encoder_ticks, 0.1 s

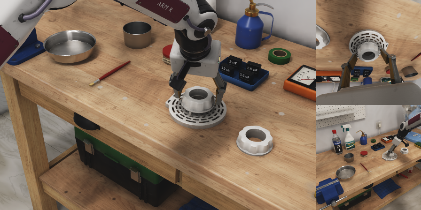R joints 7 50 76 21 35 -46, 737 -32 54, 37 16 -92, -40 92 0, 86. Camera -15 -525 685, 62 51 -60, 63 -78 0
2129,2621,2915,2287,2443,1526,86

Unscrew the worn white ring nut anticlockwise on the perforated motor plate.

2099,2603,2953,2171,2379,1806,86
